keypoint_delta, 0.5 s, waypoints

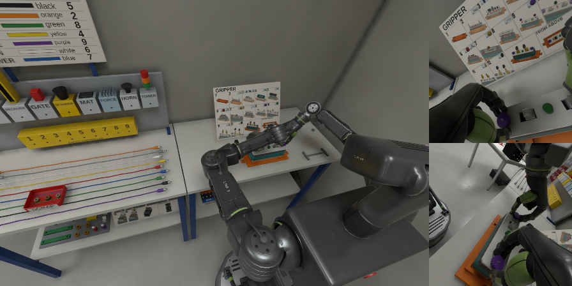R 422 719 707, 1 100 0, -94 1 -35, 22, tips 15 27 125, 24 64 126, 7 64 126, -10 40 66, -21 39 60. L 257 718 661, 2 100 0, 51 -1 -86, 22, tips 14 -27 125, 24 -63 125, 6 -64 125, -9 -40 66, -21 -39 59. Base. Camera 815, 5 72 69, 100 -7 0

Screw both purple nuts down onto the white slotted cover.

R499501501488499480516500517t500511497i499496498m500495497r500500495l501501495 L501500500477501509518500487t501490498i499504498m499504499r500500497l501500497 B500500500
